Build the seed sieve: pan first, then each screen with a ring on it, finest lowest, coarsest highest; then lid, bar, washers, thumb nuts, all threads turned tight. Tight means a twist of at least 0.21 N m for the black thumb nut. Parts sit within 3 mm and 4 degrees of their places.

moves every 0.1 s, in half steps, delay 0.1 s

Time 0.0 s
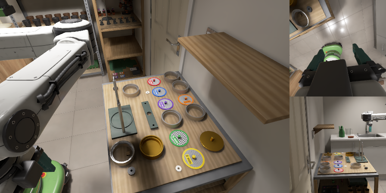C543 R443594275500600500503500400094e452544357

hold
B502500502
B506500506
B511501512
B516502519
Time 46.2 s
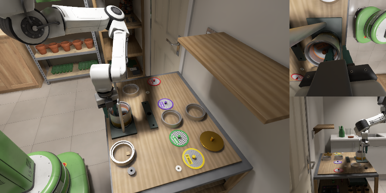C543 R457644375500600500409500459031e461558453

R505444503500498500500
R524428512500496500500
R546430525500492500500e484428519
R572458536500490500500
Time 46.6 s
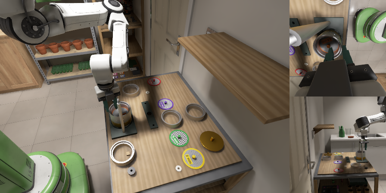C543 R461633376500600500410500457032e460551455

R591492545500490500500
R601518549500488500500
R601530551500488500500
R599536549500488500500e496518501
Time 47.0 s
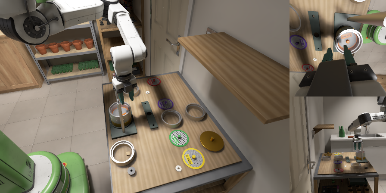C543 R480631385500600500414500450039e456544459

R597538550500488500500e503516497
R596538548499488498500e511522489
R596540548501488498500e513528488
R598538546499488498500e518534483
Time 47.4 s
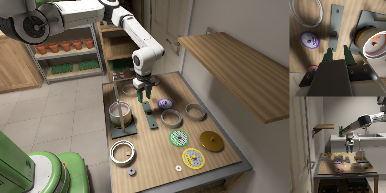C543 R500639396500600500418499442039e456548459

R598538548499490498500e525530477
R591538545500490500500e526530474
R584536541502490499500
R565538532501492498500
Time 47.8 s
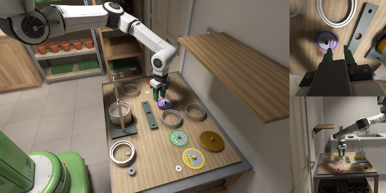C543 R522649407499600500424499435039e462557452

R545536521501494498500
R524524510
hold
hold
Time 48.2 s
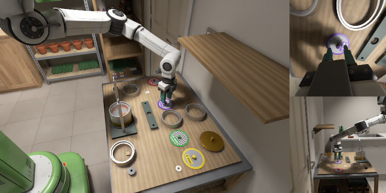C543 R528654410500600500425500433039e464561449

hold
hold
hold
R499512498
R499522498
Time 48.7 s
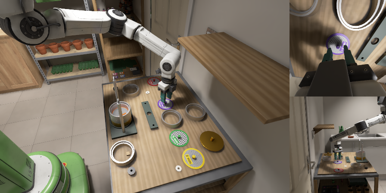C543 R528654410500600500425500433039e464561449

R498528499
R498524501
R500520500
R502512499
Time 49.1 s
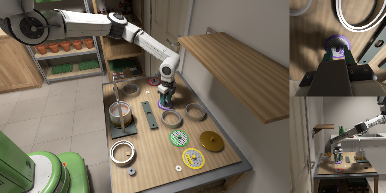C543 R528659410500600500425500433039e464564448

R500506500
hold
R500500500500500500462
R500498500
hold
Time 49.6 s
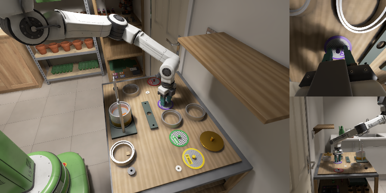C543 R528661410500600500425500433039e464566448

hold
hold
hold
hold
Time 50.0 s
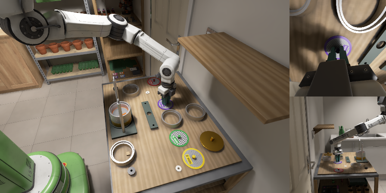C543 R528661410500600500425500433013e464566448

hold
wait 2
R490476494500498500500e498480509
R478452489500496500500e493466519
R459438478500492500500e481454530
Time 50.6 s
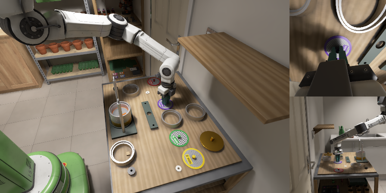C543 R527657409500600500426500433013e464562450

R440436469498488501500e479454531
R426434464498484501500e476450532
R421432462499482502500
R418436458501482502500
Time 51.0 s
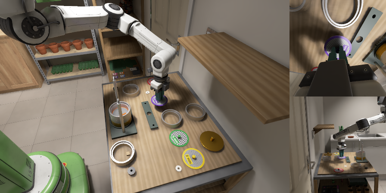C543 R516646404501600500431500427013e460554455

R415442457501482502500
R411452454500484500500e483466515
R406460453500484500500e488472510
R403474450499482502500e493484506
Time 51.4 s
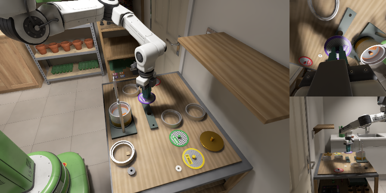C543 R499634395501600500441501419013e455546459

R403484450499482502500
R406494453501484502500
R413500456500486500500
R432512465500490500500
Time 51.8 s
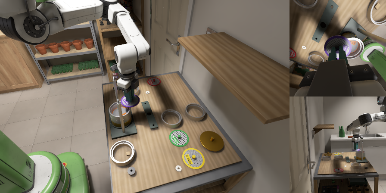C543 R476630384500600500453500412013e455547459

R452518476500492500500
R473514487
hold
hold
